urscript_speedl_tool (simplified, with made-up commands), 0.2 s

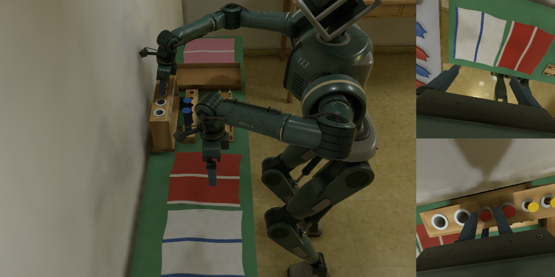R -219 1009 1333, -21 98 -1, 2 1 100, 36. L -23 893 817, 0 100 0, 3 0 100, 110. Base. Camera 1195, -3 69 72, 100 4 0

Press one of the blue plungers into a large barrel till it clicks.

right: speedl(in_tool([-0.005, 0.001, -0.027, 0.00, 0.00, 0.00]), a=5)
right: rq_move(171)
left: speedl(in_tool([0.000, 0.000, 0.000, 0.00, 0.00, 0.00]), a=5)
left: rq_move(0)
set_base([0.000, 0.000, 0.00])
